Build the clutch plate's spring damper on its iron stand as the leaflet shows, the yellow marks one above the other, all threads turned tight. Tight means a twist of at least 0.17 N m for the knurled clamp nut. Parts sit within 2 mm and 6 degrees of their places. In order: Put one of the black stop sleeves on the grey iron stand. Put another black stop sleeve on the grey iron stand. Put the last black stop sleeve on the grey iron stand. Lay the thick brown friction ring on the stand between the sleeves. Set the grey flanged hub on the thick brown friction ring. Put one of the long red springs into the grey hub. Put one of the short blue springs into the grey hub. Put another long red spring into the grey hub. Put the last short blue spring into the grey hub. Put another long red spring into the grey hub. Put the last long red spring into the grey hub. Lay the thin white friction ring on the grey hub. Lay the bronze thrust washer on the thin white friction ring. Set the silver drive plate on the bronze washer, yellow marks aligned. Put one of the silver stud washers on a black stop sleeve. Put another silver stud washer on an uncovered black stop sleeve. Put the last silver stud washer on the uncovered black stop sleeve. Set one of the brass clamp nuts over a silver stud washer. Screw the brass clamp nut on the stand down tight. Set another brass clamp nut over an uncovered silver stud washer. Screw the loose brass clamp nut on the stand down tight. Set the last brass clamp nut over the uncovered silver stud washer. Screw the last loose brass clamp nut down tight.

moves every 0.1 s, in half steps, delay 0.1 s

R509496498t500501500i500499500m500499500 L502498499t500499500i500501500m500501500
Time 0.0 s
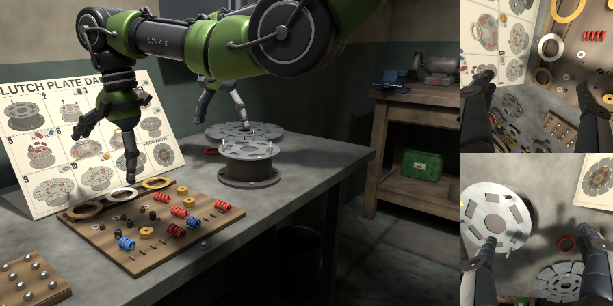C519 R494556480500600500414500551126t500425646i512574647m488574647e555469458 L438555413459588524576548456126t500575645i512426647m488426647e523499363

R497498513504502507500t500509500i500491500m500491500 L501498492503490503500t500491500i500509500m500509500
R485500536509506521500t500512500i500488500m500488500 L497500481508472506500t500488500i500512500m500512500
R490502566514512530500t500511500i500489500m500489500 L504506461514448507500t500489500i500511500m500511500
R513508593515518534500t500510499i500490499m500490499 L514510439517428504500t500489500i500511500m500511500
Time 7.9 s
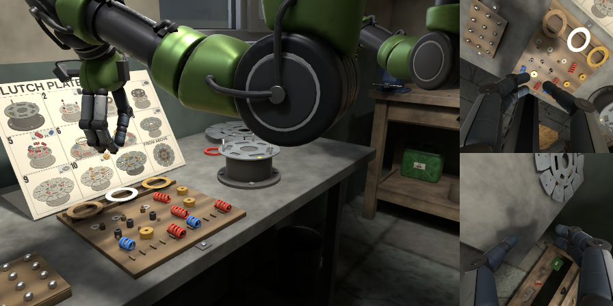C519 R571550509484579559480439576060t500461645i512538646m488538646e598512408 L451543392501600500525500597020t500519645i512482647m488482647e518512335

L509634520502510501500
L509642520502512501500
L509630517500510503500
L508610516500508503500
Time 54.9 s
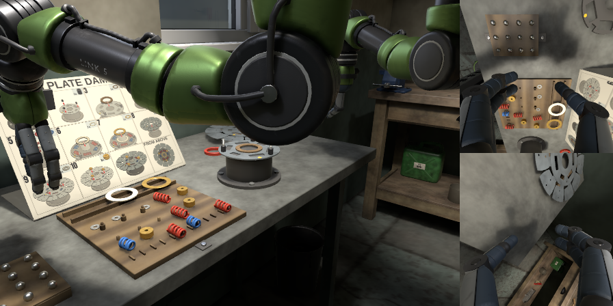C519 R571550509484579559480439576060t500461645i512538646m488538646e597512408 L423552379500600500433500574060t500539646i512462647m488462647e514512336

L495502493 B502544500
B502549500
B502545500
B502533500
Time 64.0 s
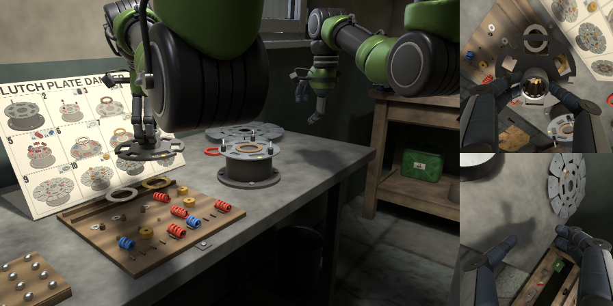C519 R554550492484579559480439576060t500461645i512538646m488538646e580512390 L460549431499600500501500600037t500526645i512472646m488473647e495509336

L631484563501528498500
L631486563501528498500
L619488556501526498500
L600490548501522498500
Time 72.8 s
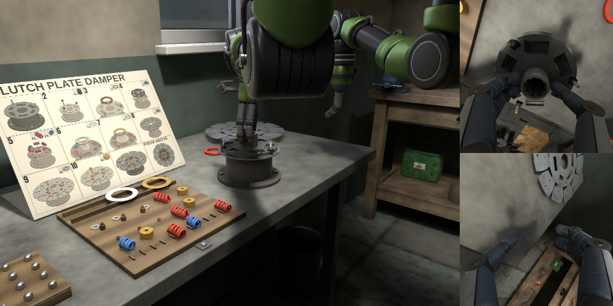C519 R570550511484579559479439576060t500461645i512538646m488538646e597512409 L512561466497600499528502596048t500533645i512467646m488468646e518507364

hold
L500494497
L500476497
L500456497
L500444497
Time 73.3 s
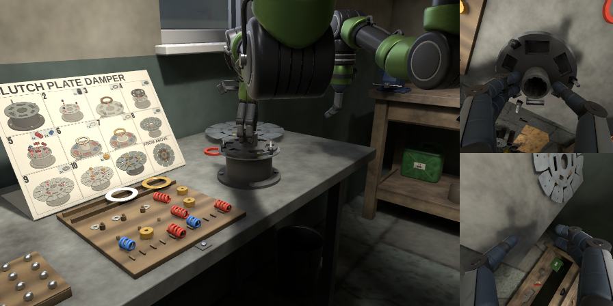C519 R570550511484579559479439576060t500461645i512538646m488538646e597512409 L512560466497600499528502596052t500535645i512466646m488467646e519507364

L500446497
L500462497
hold
hold
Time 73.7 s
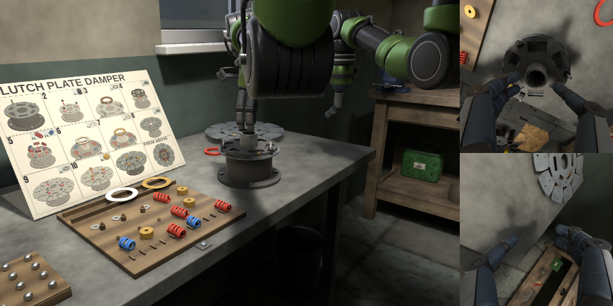C519 R570550511484579559479439576060t500461645i512538646m488538646e597512409 L512552466497600499528502596052t500535645i512466646m488467646e518507364

hold
L497498495
L482492481500502500500t500491500i500509500m500509500
L462488464501504498500t500488500i500512500m500511500
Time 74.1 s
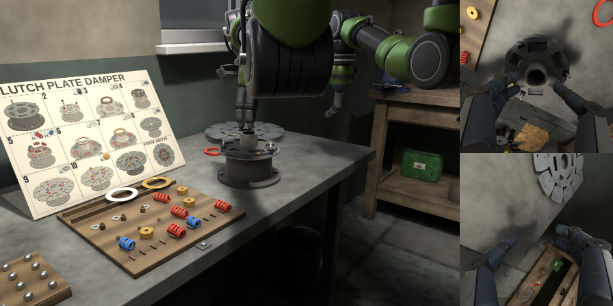C519 R570550511484579559479439576060t500461645i512538646m488538646e597512409 L512551466497600499528502596051t500535645i512466646m488467646e518507364

L434494439501508498500t500489500i500512500m500511500
L412508421501510498500t500498500i500502500m500502500
L398522410501512498500t500491497i500507498m500507498
L393534406501512498500t500499500i500501500m500501500
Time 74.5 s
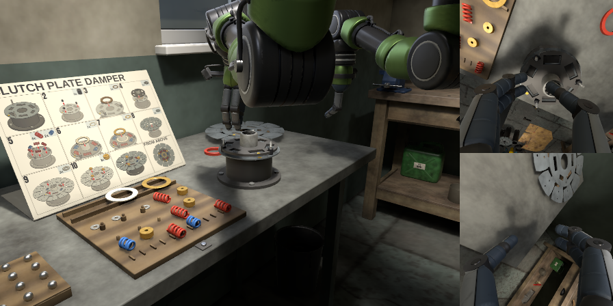C519 R570550511484579559479439576060t500461645i512538646m488538646e597512409 L504551459498600499531501595030t500524645i512477646m488477646e517509359

L395546408500512500500t500491498i500507499m500507499
L399558409500512500500t500501502i500501501m500500501
L404568412500512500500t500497500i500503500m500503500
L404572415500512500500t500490497i500508498m500508498
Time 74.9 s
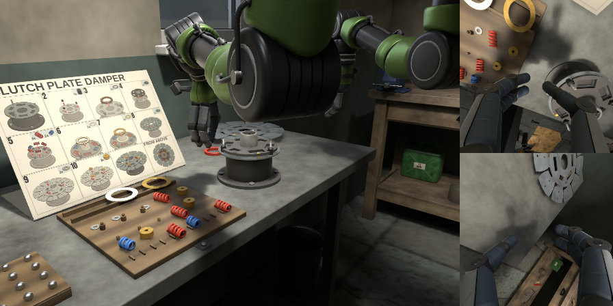C519 R570550511484579559479439576060t500461645i512538646m488538646e597512409 L485558443499600500538500592021t500519645i512482646m488481646e515511349

L405576416500512500500t500501501i500499501m500500501
L409574419500510500500i500497501
L419566428500510500500
L435554440500508500500
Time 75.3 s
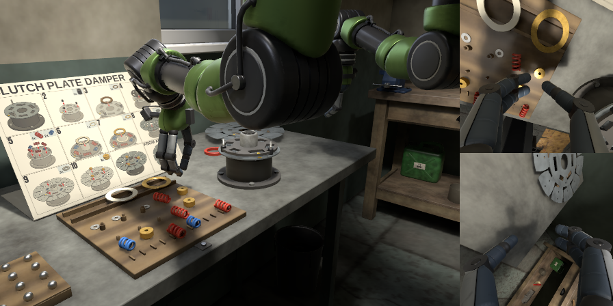C519 R570550511484579559479439576060t500461645i512538646m488538646e597512409 L470571430500600500544500590019t500518645i512482646m488482646e514511345

L457534461
L478518477t500501500m500499500
L490506490
L497502495500500500500
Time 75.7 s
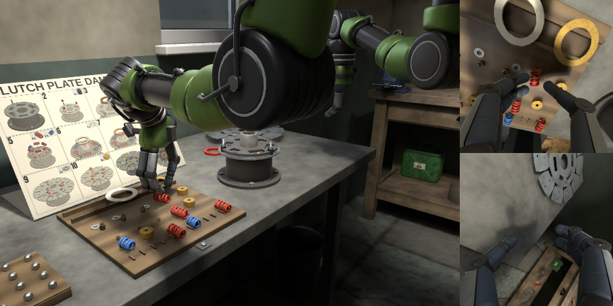C519 R570550511484579559479439576060t500461645i512538646m488538646e597512409 L462576424500600500547500589022t500520646i512481647m488481647e513511344

hold
hold
hold
L500516500
L500532500
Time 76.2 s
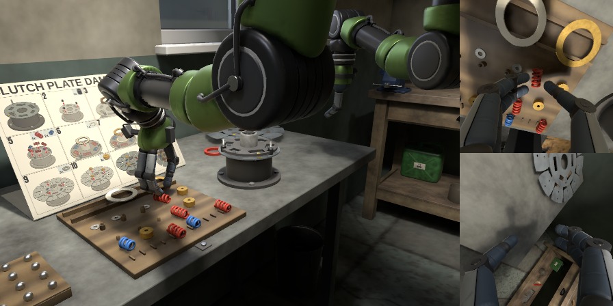C519 R570550511484579559479439576060t500461645i512538646m488538646e597512409 L462577423500600500546500589023t500521646i512481647m488481647e512511344

L500534500
L501526498
hold
hold
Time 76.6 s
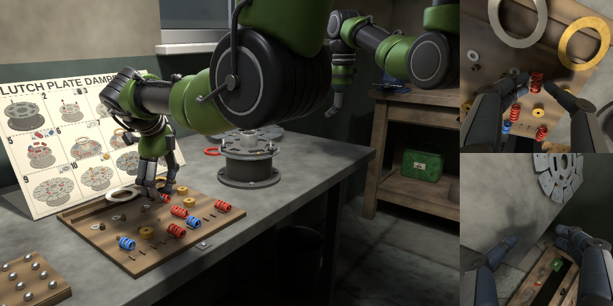C519 R570550511484579559479439576060t500461645i512538646m488538646e597512409 L462581424500600500546500589023t500521646i512481647m488481647e512511345

hold
hold
Lt500495500i500505500m500505500
hold
Lt500495500i500505500m500505500
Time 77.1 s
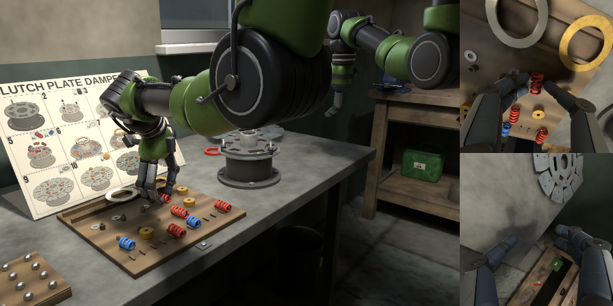C519 R570550511484579559479439576060t500461645i512538646m488538646e597512409 L462582423500600500546500589021t500520646i512482647m488481647e512511345

Lt500499500i500501500m500501500
Lt500496498i500503499m500503499
Lt500492497i500505498m500506498
L504484501498506499500
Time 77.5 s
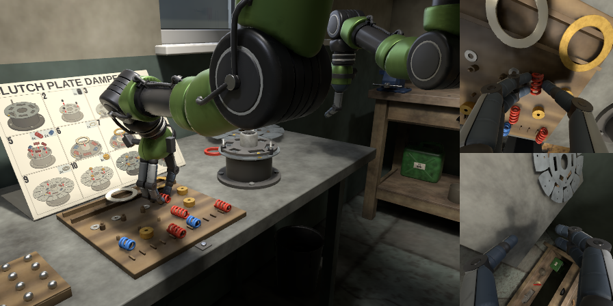C519 R570550511484579559479439576060t500461645i512538646m488538646e597512409 L462582423500600500546500589017t500517646i512484647m488484647e512511345

L511456506497512500500i500506498
L529430518496526502500m500506498
L558414533496540502500
L585412548495552503500
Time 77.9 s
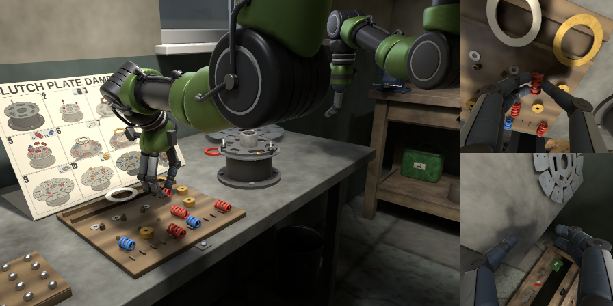C519 R570550511484579559479439576060t500461645i512538646m488538646e597512409 L463577424500600499551501586015t500516645i512484647m488484647e512511346

L600412557495558503500
L606414562496562505500
L608416564496562505500
L612424564496562505500
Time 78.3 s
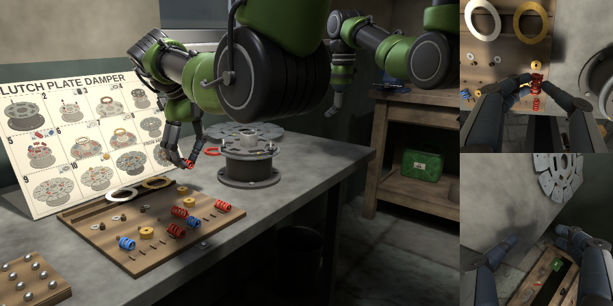C519 R570550511484579559479439576060t500461645i512538646m488538646e597512409 L477563433497600497574505567015t500516645i512484647m488484647e512510350

L617436565496562505500
L621454569496562505500
L626472573498562506500
L629486573499562504500
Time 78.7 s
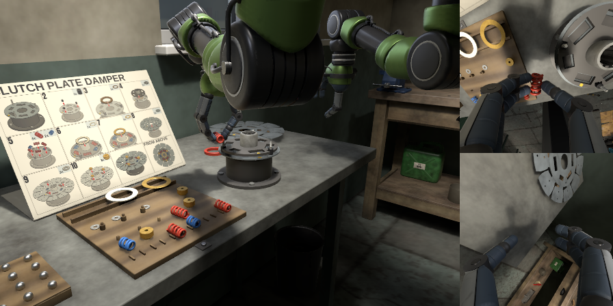C519 R570550511484579559479439576060t500461645i512538646m488538646e597512409 L495553444492600497592509538015t500516645i512484647m488484647e513508358

L630494574499562504500
L624506569499562504500
L614522563501560506500
L588540547501552506500
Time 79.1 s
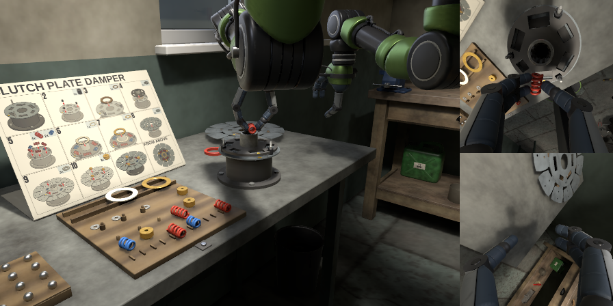C519 R570550511484579559479439576060t500461645i512538646m488538646e597512409 L515551456488599499599512504015t500516645i512484647m488484647e517505371

L554554528502538504500
L525554510502522501500
L507538501
L503520497
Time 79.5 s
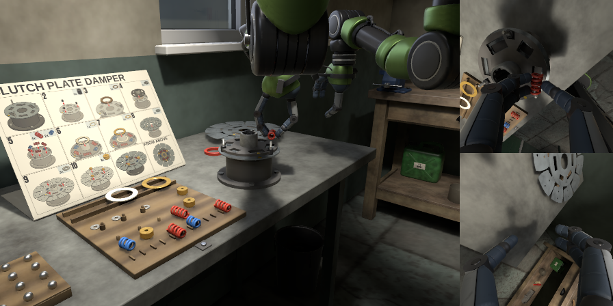C519 R570550511484579559479439576060t500461645i512538646m488538646e597512409 L527559463485599502597515480015t500516645i512484647m488484647e520501378

hold
hold
L500500497
hold
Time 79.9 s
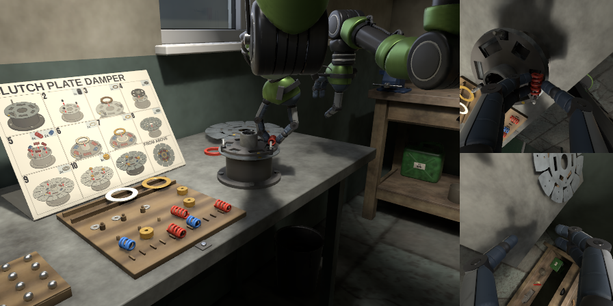C519 R570550511484579559479439576060t500461645i512538646m488538646e597512409 L527561463486599503597515479015t500516645i512484647m488484647e521501378

hold
hold
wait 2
L500502497500502500500
L498506496497502500500
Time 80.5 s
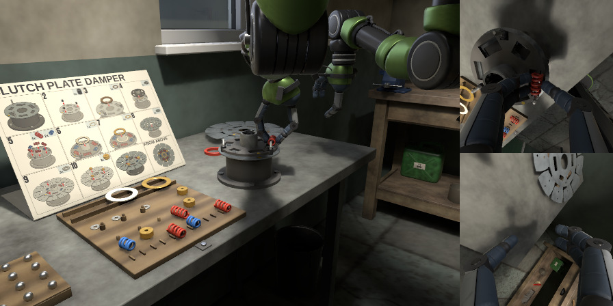C519 R570550511484579559479439576060t500461645i512538646m488538646e597512409 L527561462486599503597515479015t500516645i512484647m488484647e521501378

L498510496
L498512496
hold
L499504494
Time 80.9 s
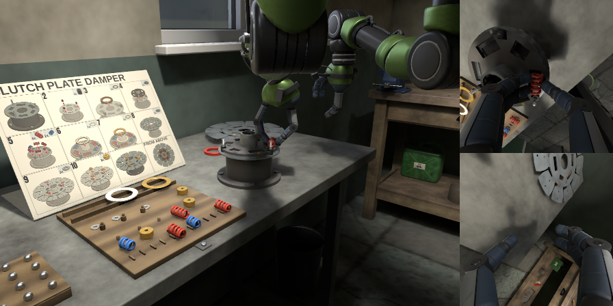C519 R570550511484579559479439576060t500461645i512538646m488538646e597512409 L527563462486599502596515478015t500516645i512484647m488484647e520501379

hold
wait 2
L501500496t500497499i500503499m500503499
L502498494t500501500i500501500m500501500
Lt500502500i500498500m500498500
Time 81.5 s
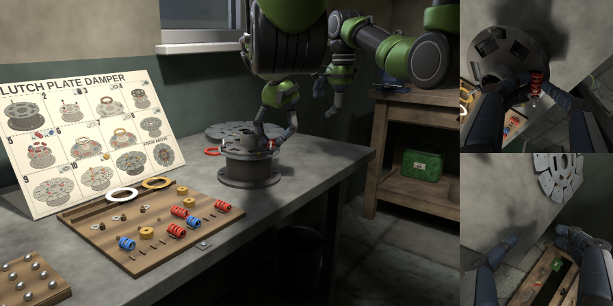C519 R570550511484579559479439576060t500461645i512538646m488538646e597512409 L526563462485599502596515478015t500516645i512484647m488484647e520501378

L504496495t500503500i500497500m500497500
L507474495t500503500i500496500m500497500
L506452492500498500500
L485440470501488498500m500498500
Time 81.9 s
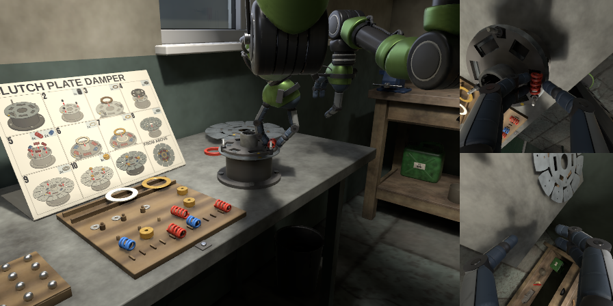C519 R570550511484579559479439576060t500461645i512538646m488538646e597512409 L527563462485599502596515478020t500519645i512482647m488481647e521501378

L458444443500474497500m500499500
L429462412501462496500
L412480396499454494500
L404496387501452496500
